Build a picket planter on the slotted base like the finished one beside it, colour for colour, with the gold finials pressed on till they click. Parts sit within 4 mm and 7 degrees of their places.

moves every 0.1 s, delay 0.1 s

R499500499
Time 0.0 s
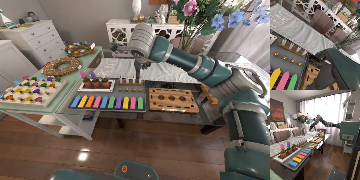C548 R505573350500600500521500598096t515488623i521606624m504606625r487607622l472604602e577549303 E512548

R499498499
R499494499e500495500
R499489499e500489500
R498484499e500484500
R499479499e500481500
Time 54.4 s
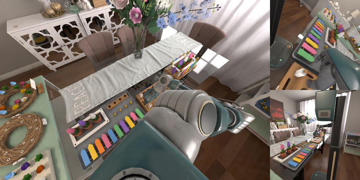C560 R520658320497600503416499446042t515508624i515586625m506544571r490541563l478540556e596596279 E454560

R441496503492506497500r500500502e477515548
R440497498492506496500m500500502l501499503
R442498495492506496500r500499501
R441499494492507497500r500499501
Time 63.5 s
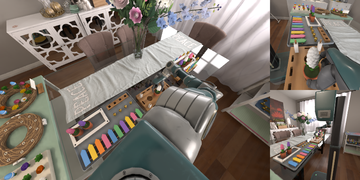C561 R546668348505588452401499488034t515513625i515579626m507545563r490543556l478541551e584599303 E454560

R500504499
hold
hold
hold
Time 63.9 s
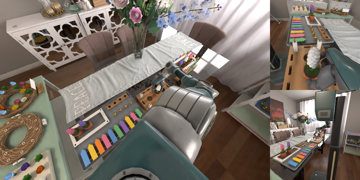C561 R546670348505587451401499488034t515513625i515579626m507545563r490543556l478541551e583600305 E454560

R499500499t500506499i500494499
R499500499501500500500t499500500i499500500
R500500499502500500500t500499500i500501500
R500500498502500500500t500499500i500502500e503497500
R500500498502500500500t500498500i501502500
R500498499t500497500i500503500
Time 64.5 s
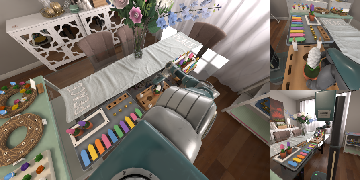C561 R546670348505588453401499488036t515511624i515581625m507545563r490543556l478541551e584599304 E454560

R499491504t500496500i500504500m500499504r500499504l500500502
R497484510m500498507l500499503
R491480518501499500500m500498508r500498507l501498506
R482480523501498500500m500500506l501498505
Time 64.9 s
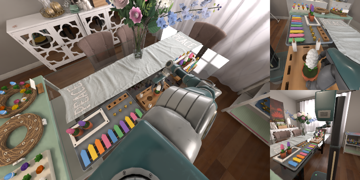C561 R545666351505588454401500488041t515508624i515585625m507543568r490542559l478541553e583597307 E454560

R466484519500496500500m499501505r500501503l500500503
R452490511500495500500r500500502l500500502
R444494501500495500500r500500502l500500502
R443495494500495500500t500501500m500500501
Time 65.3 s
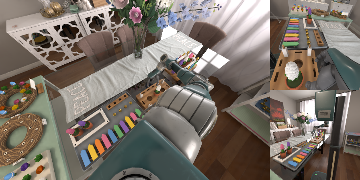C561 R530660358508589454402500482043t515507624i515586625m506544574r490541564l478539558e575599315 E454560

R443496488500495500500
R444497485500495500500r500499501
R445498482500495500500
R446498481500495501500
